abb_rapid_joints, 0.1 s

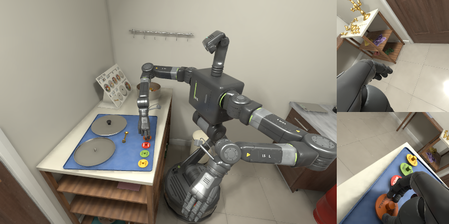R joints 88 47 -113 112 87 -31 -12, 389 -94 27, 0 1 -100, 27 96 1, 29, tips 15 25 124, 24 68 125, 6 68 125, -10 40 66, -21 39 59. L joints 84 97 -83 124 62 -65 53, 377 453 167, 0 0 -100, -94 -34 0, 96, tips 15 12 123, 21 -106 124, 4 -106 125, -13 -107 122, -28 -104 102. Torso joints 329. Base. Camera 620 681 747, -37 -75 -55, -91 41 5
T_ROB_R: MoveAbsJ [88.5,47.0,-113.2,111.9,86.6,-30.6,-12.3], vmax, fine, tool0;
T_ROB_R: g_MoveTo 28.7;
T_ROB_R: Set_thumb [15.3,24.7,124.2];
T_ROB_R: Set_index [24.0,68.4,125.3];
T_ROB_R: Set_middle [6.4,68.4,125.3];
T_ROB_R: Set_ring [-9.7,40.4,65.7];
T_ROB_R: Set_little [-21.1,38.9,59.5];
T_ROB_L: MoveAbsJ [84.3,97.0,-83.1,123.9,62.1,-65.2,53.2], vmax, fine, tool0;
T_ROB_L: g_MoveTo 96.0;
T_ROB_L: Set_thumb [15.1,12.0,123.1];
T_ROB_L: Set_index [21.1,-105.7,124.2];
T_ROB_L: Set_middle [4.0,-106.2,125.3];
T_ROB_L: Set_ring [-12.5,-106.9,121.6];
T_ROB_L: Set_little [-28.1,-104.4,102.2];
Set_torso [328.7];
Set_base [0.0,0.0,0.0];

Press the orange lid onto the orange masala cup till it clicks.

T_ROB_R: MoveAbsJ [88.4,47.0,-113.2,111.9,86.6,-30.6,-12.3], vmax, fine, tool0;
T_ROB_R: g_MoveTo 23.6;
T_ROB_R: Set_thumb [15.3,25.0,124.2];
T_ROB_R: Set_index [24.0,63.5,125.3];
T_ROB_R: Set_middle [6.4,63.2,125.3];
T_ROB_R: Set_ring [-9.7,40.3,65.3];
T_ROB_R: Set_little [-20.8,38.9,59.5];
